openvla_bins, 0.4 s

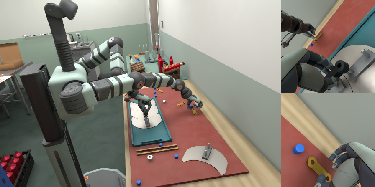R 334 98 1128, 10 90 43, 99 -7 -8, 21, tips 13 16 91, 14 63 91, 5 37 62, -8 34 56. L 27 99 1070, 12 90 43, -98 17 -7, 10, tips 12 -28 104, 19 -50 105, 5 -51 105, -8 -36 47. Base. Camera 1434, -10 -90 -43

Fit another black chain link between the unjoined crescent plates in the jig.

128 128 128 128 128 128 68 128 128 128 128 128 128 128 128 128 128 128 128 128 133 130 128 129 129 0 128 128 128 128 128 128 128 128 128 128 128 128 128 128 128
